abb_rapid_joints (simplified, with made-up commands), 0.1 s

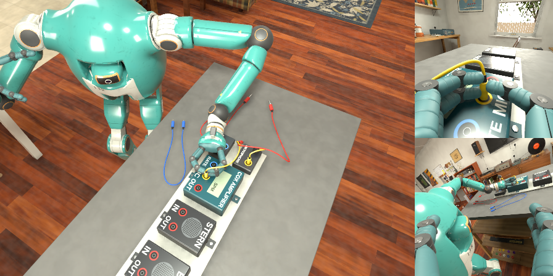R joints 37 41 37 135 129 -86 93, 300 -175 265, 0 99 -13, 92 -6 -40, 126, tips 0 -75 146, 12 74 147, -12 74 147. L joints 3 95 -13 124 -52 -38 -137, 534 385 87, 98 -17 -9, -17 -98 -3, 3, tips 0 11 129, 12 -8 130, -12 -10 131. Torso joints 408. Base. Camera 951 386 849, -59 0 -81, -2 100 1
T_ROB_R: MoveAbsJ [36.8,40.7,37.4,135.2,129.3,-86.2,93.1], v10, fine, tool0;
T_ROB_R: g_MoveTo 126.1;
T_ROB_R: Set_thumb [0.0,-74.9,145.6];
T_ROB_R: Set_index [11.5,73.6,146.7];
T_ROB_R: Set_middle [-11.5,73.6,146.7];
T_ROB_L: MoveAbsJ [2.9,94.6,-12.7,124.0,-51.8,-37.5,-137.2], v10, fine, tool0;
T_ROB_L: g_MoveTo 2.7;
T_ROB_L: Set_thumb [0.0,10.9,129.4];
T_ROB_L: Set_index [11.5,-8.1,129.9];
T_ROB_L: Set_middle [-11.5,-9.8,131.1];
Set_torso [407.9];
Set_base [0.0,0.0,0.0];

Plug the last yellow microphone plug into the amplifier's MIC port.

T_ROB_R: MoveAbsJ [36.6,40.6,37.4,135.3,129.2,-86.2,93.0], v10, fine, tool0;
T_ROB_L: MoveAbsJ [0.2,96.1,-11.1,124.6,-52.4,-38.4,-135.5], v150, fine, tool0;
T_ROB_L: g_MoveTo 18.0;
T_ROB_L: Set_thumb [0.0,19.9,130.9];
T_ROB_L: Set_index [11.5,-18.2,130.4];
T_ROB_L: Set_middle [-11.5,-18.5,130.6];
Set_base [0.0,0.1,0.0];
